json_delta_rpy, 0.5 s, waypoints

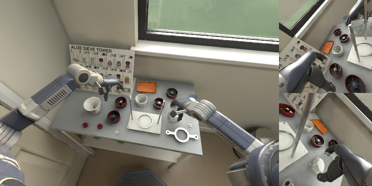R 435 -244 63, 0 1 -100, 100 9 0, 71, tips 15 5 125, 24 91 126, 6 91 125, -10 40 64, -22 39 58. L 536 94 153, 0 -1 -100, -64 77 0, 92, tips 15 7 124, 24 -100 125, 6 -100 125, -10 -41 66, -21 -39 59. Base. Head -5 52. Camera 108 -7 684, 62 -6 -78, -9 -100 0

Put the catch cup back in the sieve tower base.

{"right": {"position": {"x": 0.0, "y": -0.4, "z": 5.8}, "grip": 0.57, "thumb": {"thumb_x": 0.9, "thumb_y": 14.5, "thumb_z": -1.1}, "index": {"index_x": -0.8, "index_y": -7.3, "index_z": -0.1}, "middle": {"middle_x": 0.0, "middle_y": -9.0, "middle_z": -1.0}, "ring": {"ring_x": 0.1, "ring_y": 0.0, "ring_z": -5.6}, "little": {"little_x": 0.6, "little_y": 0.8, "little_z": -4.5}}, "left": {"position": {"x": 0.2, "y": -0.1, "z": -0.1}, "thumb": {"thumb_x": 0.1, "thumb_y": -0.1, "thumb_z": 0.0}, "index": {"index_x": -0.1, "index_y": -0.7, "index_z": 0.0}, "middle": {"middle_x": 0.0, "middle_y": -0.2, "middle_z": 0.0}, "ring": {"ring_x": 0.0, "ring_y": 0.0, "ring_z": 0.2}, "little": {"little_x": -0.2, "little_y": 0.0, "little_z": -0.7}}, "base": {"forward": -0.1, "left": 0.1, "turn_left": 0.0}}
